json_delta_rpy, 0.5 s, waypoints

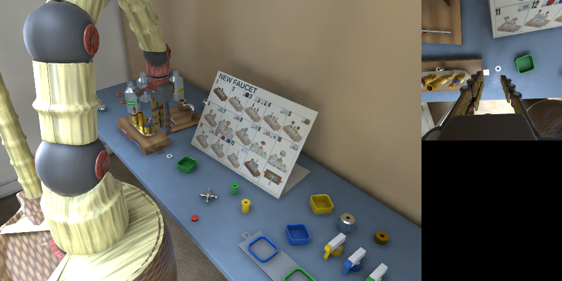R 443 344 123, 0 1 -100, -4 -100 -1, 43. Base. Camera -94 -550 809, 52 62 -59, 76 -65 0

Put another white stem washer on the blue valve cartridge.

{"arm": {"position": {"x": 0.8, "y": -22.4, "z": -80.3}, "rotation": {"roll": -0.4, "pitch": -0.2, "yaw": 0.0}}, "base": {"forward": 0.0, "left": -0.1, "turn_left": 0.0}}
